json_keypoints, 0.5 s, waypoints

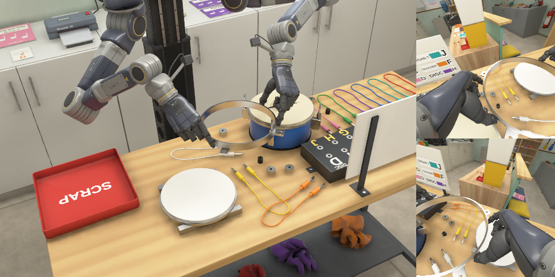R 510 -183 165, 4 44 -90, 100 -9 0, 56, tips 12 -1 124, 14 96 125, 6 44 73, -10 40 65, -22 39 58. L 528 25 165, -5 -45 -89, -100 9 1, 56, tips 12 1 124, 14 -97 125, 6 -43 73, -10 -40 64, -21 -39 59. Base. Camera 1361 -614 866, -71 37 -60, 50 86 -6
{"right": {"points": [505.2, -236.2, 272.1, 472.6, -179.3, 164.6, 548.2, -186.4, 164.8], "thumb": [11.9, -1.0, 124.4], "index": [14.0, 96.1, 125.1], "middle": [6.1, 43.7, 72.6], "ring": [-9.6, 39.9, 64.8], "little": [-21.6, 39.2, 58.4]}, "left": {"points": [533.8, 78.3, 272.2, 490.2, 27.9, 165.4, 566.0, 21.4, 164.6], "thumb": [12.0, 0.8, 124.4], "index": [14.0, -97.2, 124.8], "middle": [5.9, -43.3, 73.3], "ring": [-9.6, -40.5, 64.3], "little": [-21.3, -39.2, 58.7]}, "base": [0.0, 0.0, 0.000]}

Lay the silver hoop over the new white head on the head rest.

{"right": {"points": [540.2, -334.4, 239.3, 508.7, -278.1, 131.8, 580.8, -283.8, 132.0], "thumb": [16.1, 1.1, 125.0], "index": [15.3, 94.3, 125.6], "middle": [6.1, 43.7, 73.2], "ring": [-9.7, 40.0, 65.3], "little": [-21.1, 39.3, 59.0]}, "left": {"points": [567.1, -23.2, 240.2, 525.6, -74.8, 133.6, 598.4, -80.4, 133.1], "thumb": [15.2, -1.2, 124.9], "index": [15.2, -94.2, 126.1], "middle": [5.9, -43.2, 73.5], "ring": [-9.7, -40.5, 64.1], "little": [-20.6, -39.0, 59.1]}}
